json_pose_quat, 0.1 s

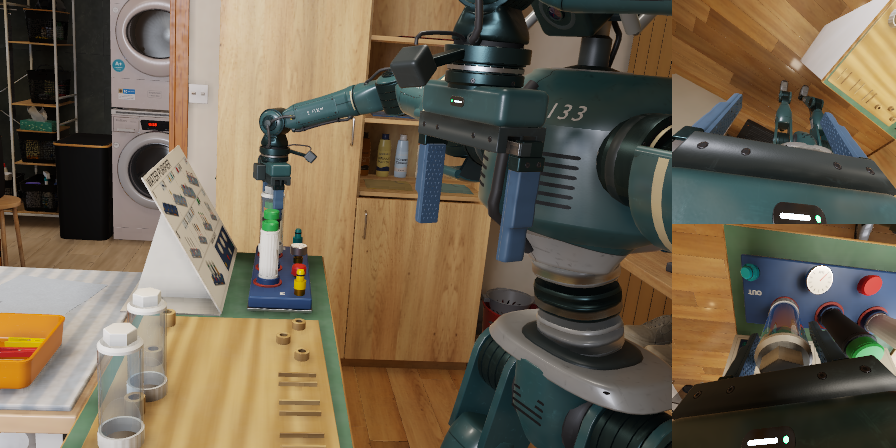R 177 -755 140, 0 0 -100, 5 100 0, 67. L 362 207 374, 0 0 -100, 0 -100 0, 110. Base. Camera 713 658 515, -43 -87 -25, -90 43 7
{"right": {"position": [0.177, -0.755, 0.140], "rotation": [0.001, -0.023, -1.000, 0.002], "gripper": 0.067}, "left": {"position": [0.362, 0.207, 0.374], "rotation": [0.000, 1.000, 0.001, 0.001], "gripper": 0.110}, "base": [0.000, 0.000, 0.000]}

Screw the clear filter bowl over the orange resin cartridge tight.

{"right": {"rotation": [0.000, 0.232, -0.973, 0.003]}}
